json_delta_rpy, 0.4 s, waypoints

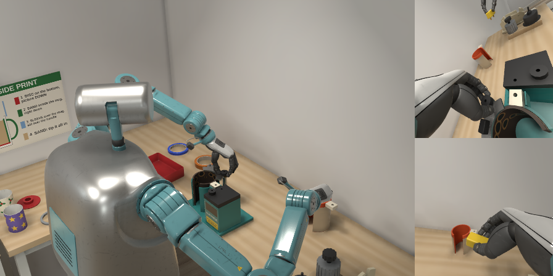R 537 -301 242, 29 58 -76, 95 -25 17, 19, tips 15 29 124, 21 63 125, 4 63 125. L 517 111 160, 0 1 -100, -65 76 0, 20, tips 14 -29 124, 24 -63 126, 6 -64 125. Base. Camera -464 -1164 1172, 51 72 -47, 80 -60 -5

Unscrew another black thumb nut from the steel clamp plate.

{"right": {"position": {"x": 0.4, "y": 0.2, "z": -0.1}, "grip": 0.04, "thumb": {"thumb_x": 0.5, "thumb_y": 16.0, "thumb_z": -4.9}, "index": {"index_x": -0.9, "index_y": -9.3, "index_z": -3.2}, "middle": {"middle_x": 0.8, "middle_y": -6.3, "middle_z": -2.2}}, "left": {"position": {"x": 0.9, "y": -0.6, "z": -0.2}, "rotation": {"roll": -0.3, "pitch": 0.1, "yaw": 33.4}, "grip": 0.05, "thumb": {"thumb_x": 2.0, "thumb_y": -16.2, "thumb_z": -4.7}, "index": {"index_x": -1.6, "index_y": 9.0, "index_z": -2.7}, "middle": {"middle_x": -0.1, "middle_y": 6.5, "middle_z": -2.5}}, "base": {"forward": 0.0, "left": -0.1, "turn_left": 0.0}}
